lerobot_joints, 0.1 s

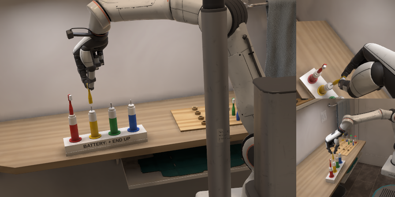R joints -50 14 79 -32 61 9, 511 498 242, 0 0 -100, 87 50 0, 0, tips 22 54 176, 23 81 178, 9 64 89, -15 61 79, -31 59 72. Torso joints 407. Camera -913 320 639, 95 -2 -31, -4 -100 -8
{"j1.pos": -50.0, "j2.pos": 14.3, "j3.pos": 79.2, "j4.pos": -31.8, "j5.pos": 61.1, "j6.pos": 9.2, "grip.pos": 0, "thumb_x.pos": 22.1, "thumb_y.pos": 53.6, "thumb_z.pos": 175.9, "index_x.pos": 22.9, "index_y.pos": 81.2, "index_z.pos": 177.9, "middle_x.pos": 9.5, "middle_y.pos": 64.2, "middle_z.pos": 88.9, "ring_x.pos": -14.8, "ring_y.pos": 60.8, "ring_z.pos": 79.5, "little_x.pos": -31.3, "little_y.pos": 59.5, "little_z.pos": 72.3, "t1.pos": 406.6}

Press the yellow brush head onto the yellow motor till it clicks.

{"j1.pos": -50.0, "j2.pos": 14.4, "j3.pos": 79.1, "j4.pos": -31.8, "j5.pos": 61.2, "j6.pos": 9.2, "grip.pos": 0, "thumb_x.pos": 23.3, "thumb_y.pos": 66.7, "thumb_z.pos": 171.8, "index_x.pos": 25.6, "index_y.pos": 67.5, "index_z.pos": 172.8, "middle_x.pos": 9.4, "middle_y.pos": 64.1, "middle_z.pos": 88.7, "ring_x.pos": -14.7, "ring_y.pos": 60.9, "ring_z.pos": 79.2, "little_x.pos": -30.3, "little_y.pos": 58.9, "little_z.pos": 72.8, "t1.pos": 406.6}
